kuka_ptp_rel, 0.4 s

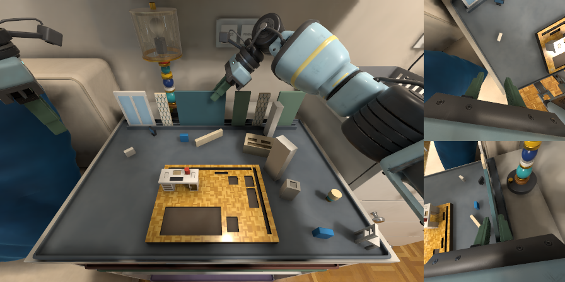R joints 124 10 -71 45 -70 81 -55, 678 -9 145, 0 65 -76, 100 0 0, 18. L joints -28 121 85 105 -70 105 5, 473 323 196, 1 -1 -100, -68 -74 0, 45. Torso joints 317. Base. Head 0 45. Camera 224 0 389, 71 0 -71, 0 -100 0

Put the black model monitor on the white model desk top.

R: PTP_REL {A1 -0.50, A2 1.87, A3 4.38, A4 1.15, A5 3.67, A6 -1.11, A7 -0.62}
